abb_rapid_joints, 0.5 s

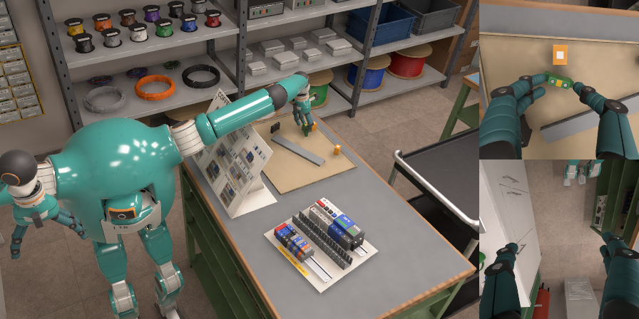R joints 140 78 -73 99 128 -116 -28, 377 -225 385, 0 0 -100, 0 100 0, 126, tips 0 -75 146, 12 74 147, -12 74 147. L joints 137 107 99 59 66 64 -136, -91 822 54, 5 19 -98, 100 -1 5, 43, tips 0 30 145, 12 -29 147, -12 -29 147. Torso joints 438. Base. Camera 1123 -130 1215, -66 35 -67, 45 89 2
T_ROB_R: MoveAbsJ [140.4,77.7,-73.2,98.6,128.5,-116.0,-27.9], vmax, fine, tool0;
T_ROB_R: g_MoveTo 126.1;
T_ROB_R: Set_thumb [0.0,-74.9,145.6];
T_ROB_R: Set_index [11.5,73.6,146.7];
T_ROB_R: Set_middle [-11.5,73.6,146.7];
T_ROB_L: MoveAbsJ [137.2,107.3,98.8,59.1,66.1,63.7,-136.3], vmax, fine, tool0;
T_ROB_L: g_MoveTo 42.7;
T_ROB_L: Set_thumb [0.0,30.5,145.3];
T_ROB_L: Set_index [11.5,-29.1,146.7];
T_ROB_L: Set_middle [-11.5,-29.5,146.5];
Set_torso [438.4];
Set_base [0.0,0.0,0.0];

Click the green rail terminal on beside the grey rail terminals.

T_ROB_L: MoveAbsJ [137.4,107.7,99.1,58.8,65.7,63.2,-136.2], vmax, fine, tool0;
T_ROB_L: g_MoveTo 16.5;
T_ROB_L: Set_thumb [0.0,15.3,142.6];
T_ROB_L: Set_index [11.5,-16.2,144.6];
T_ROB_L: Set_middle [-11.5,-16.8,144.5];
Set_base [-0.1,0.0,0.0];
